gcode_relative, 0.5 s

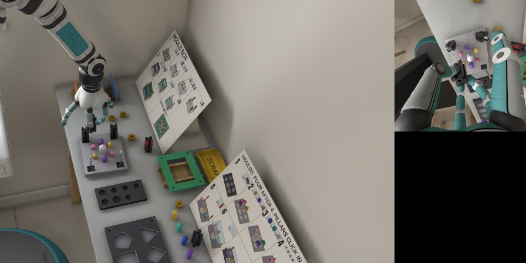R 437 143 178, 0 1 -100, 26 -96 -1, 22, tips 0 -18 146, 90 -29 145, 11 16 146, -11 16 146, -89 -29 145. Base. Camera 204 -952 1335, 36 60 -72, 92 -36 15

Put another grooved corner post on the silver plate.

G91 G1 X-22.2 Y-75.9 Z8.0 A0.1 B-0.2 C-16.8 S7.0
M100 (ring) -1.5 -0.1 1.1
